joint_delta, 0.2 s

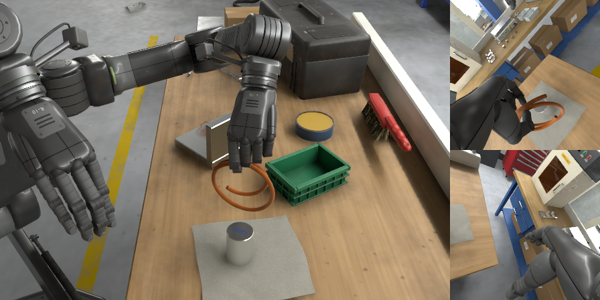R joints 136 14 -83 100 -90 97 -94, 436 30 1099, 0 0 -100, 100 0 0, 96, tips 15 -12 123, 21 106 124, 4 106 125, -13 107 122, -28 104 102. L joints 107 73 -70 100 115 -83 -29, 463 320 1003, 1 0 -100, -49 87 0, 4, tips 19 -33 107, 19 -58 108, 6 -45 64, -10 -42 58, -22 -41 52. Torso joints 177. Camera 886 -175 1503, -56 59 -58, 73 68 0

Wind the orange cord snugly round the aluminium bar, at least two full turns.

L499500501501504498497496t500497498i501505498m500500500r500500500l501501500
